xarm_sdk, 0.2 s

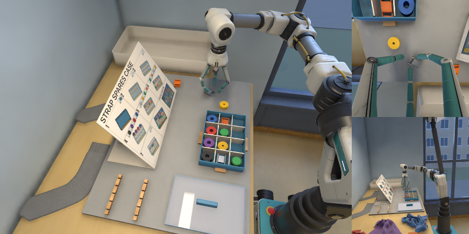R 453 -398 80, -1 1 -100, 86 -51 -1, 43, tips 0 -27 199, 24 14 199, -24 14 199. Base. Camera 464 353 816, 14 -60 -79, -98 -18 -3
arm.set_servo_cartesian([453.2, -398.0, 80.1, -179.5, -0.1, 59.1])
arm.set_gripper_position(207)
arm.move_thumb(0.0, -27.4, 199.5)
arm.move_index(24.3, 14.1, 199.5)
arm.move_middle(-24.1, 13.6, 199.4)
base.move(0.0, 0.0, 0.0)

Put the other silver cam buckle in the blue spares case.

arm.set_servo_cartesian([461.3, -419.0, 64.2, -180.0, 0.2, 58.0])
arm.set_gripper_position(208)
arm.move_thumb(0.0, -27.6, 199.5)
arm.move_index(24.6, 14.3, 199.6)
arm.move_middle(-23.7, 13.9, 199.4)
base.move(0.0, -0.2, 0.0)
